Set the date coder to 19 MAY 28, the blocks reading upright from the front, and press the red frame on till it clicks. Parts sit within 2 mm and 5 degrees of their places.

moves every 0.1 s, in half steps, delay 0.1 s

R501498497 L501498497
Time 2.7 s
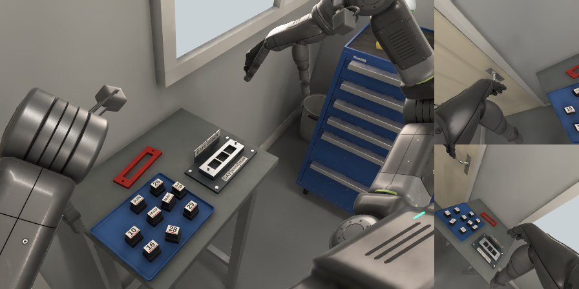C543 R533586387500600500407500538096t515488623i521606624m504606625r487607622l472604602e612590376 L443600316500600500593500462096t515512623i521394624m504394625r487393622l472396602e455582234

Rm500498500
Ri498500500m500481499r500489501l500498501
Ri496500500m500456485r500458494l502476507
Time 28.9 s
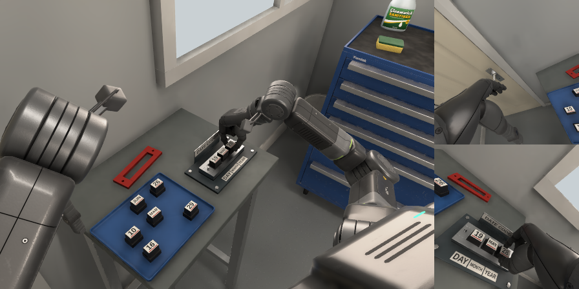C543 R517656415500600500420499561007t515531625i516561626m507544565r490542557l478541552e603645381 L443600316500600500593500462096t515512623i521394624m504394625r487393622l472396602e455582234

Rt500502500i500498500r500499500
Rt499500500i500501500
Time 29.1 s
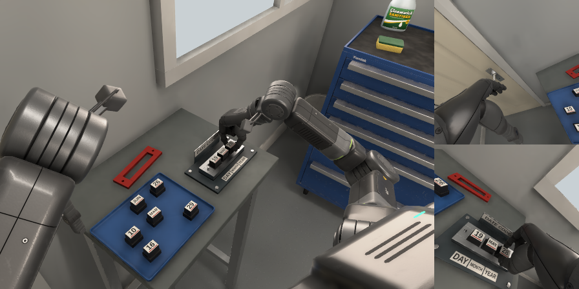C543 R517656415500600500420499561009t515530625i516562626m507544565r490541557l478541552e603645381 L443600316500600500593500462096t515512623i521394624m504394625r487393622l472396602e455582234

Rt499499500i500501500
Rt500498500i500502500
Rt500497500i500502500
Rt500495500i500506500m500500502r500500502l500499501
Rt500490500i500511500m500501503l500499504
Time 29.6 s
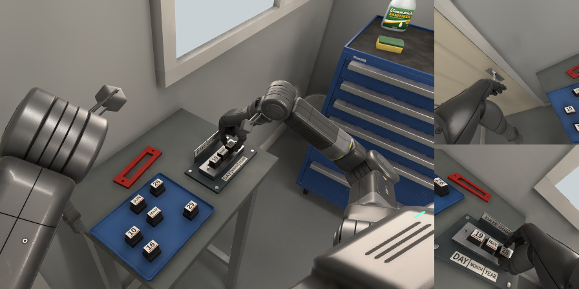C543 R517656415500600500420499561011t515528625i516564626m507544565r490541557l478541552e603645381 L443600316500600500593500462096t515512623i521394624m504394625r487393622l472396602e455582234

Rt500486499i499514499m500501504r500499506l500499503
Rt500485499i499515499m500500506
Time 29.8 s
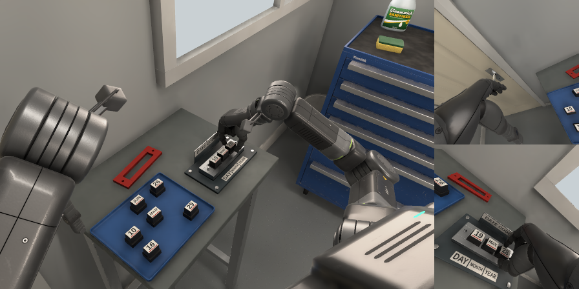C543 R517656415500600500420499561019t515523625i516569626m507545566r490541559l478540553e603645381 L443600316500600500593500462096t515512623i521394624m504394625r487393622l472396602e455582234

Rt500491500r500500504l501498503
Rm500499504r500500502
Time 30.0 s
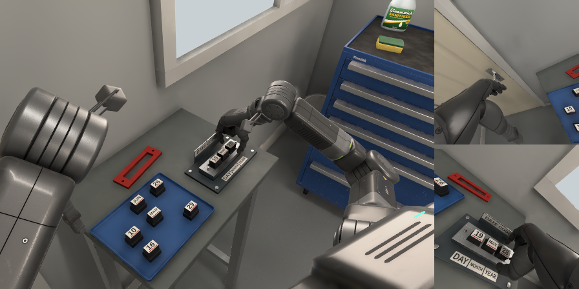C543 R517656415500600500420499561036t515512624i515581625m507545571r490540563l478540555e603645381 L443600316500600500593500462096t515512623i521394624m504394625r487393622l472396602e455582234

Rm500499503r500500502
Rr500500502l500500502
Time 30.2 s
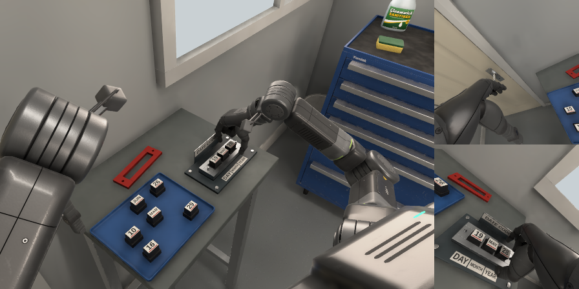C543 R517656415500600500420499561040t515509624i515584625m507544573r490540565l479538557e603645381 L443600316500600500593500462096t515512623i521394624m504394625r487393622l472396602e455582234

R501496497
R501492497
R501486497l500501501
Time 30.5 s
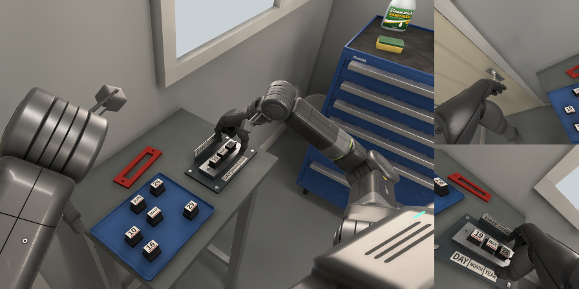C543 R517656415500600500420500561039t515509625i515584625m507544574r490540566l479538559e603645381 L443600316500600500593500462096t515512623i521394624m504394625r487393622l472396602e455582234

R501466497
R494448496
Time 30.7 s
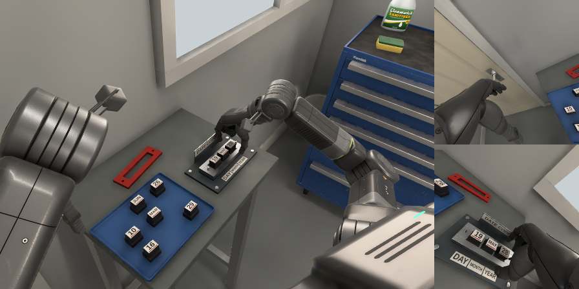C543 R517655415500600500420500560039t515509625i515584625m507544574r490540566l478538559e603644381 L443600316500600500593500462096t515512623i521394624m504394625r487393622l472396602e455582234

R460446489502496499500
R423458478500492500500
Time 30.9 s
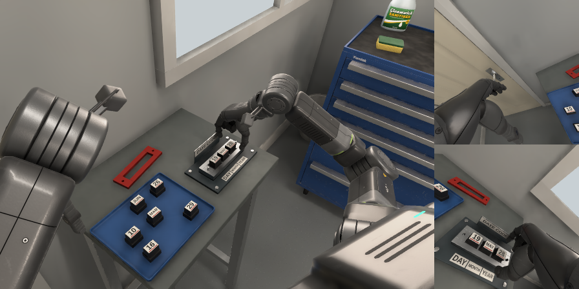C543 R517650415500600500420499560039t515509625i515584625m507544574r490540566l478539560e601641383 L443600316500600500593500462096t515512623i521394624m504394625r487393622l472396602e455582234

R396474470500490500500
R389490469500490500500
